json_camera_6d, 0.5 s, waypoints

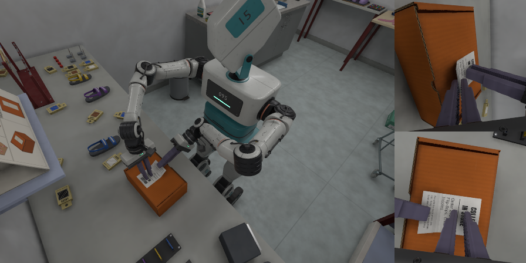R -218 191 871, 8 75 65, -70 51 -50, 13. L -164 151 898, -72 68 10, -35 -24 -90, 5. Base. Camera 1730, 6 -65 -76
{"right": {"position": [-0.218, 0.191, 0.871], "rotation": [0.709, 0.417, -0.569, -0.700, 0.512, -0.498], "gripper": 0.013}, "left": {"position": [-0.164, 0.151, 0.898], "rotation": [0.593, 0.690, -0.415, -0.354, -0.240, -0.904], "gripper": 0.005}, "base": [0.000, 0.000, 0.000]}

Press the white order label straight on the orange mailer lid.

{"right": {"position": [-0.218, 0.194, 0.875], "rotation": [0.710, 0.415, -0.569, -0.699, 0.514, -0.497], "gripper": 0.014}, "left": {"position": [-0.161, 0.148, 0.900], "rotation": [0.592, 0.691, -0.415, -0.354, -0.239, -0.904], "gripper": 0.013}, "base": [0.000, 0.000, 0.000]}
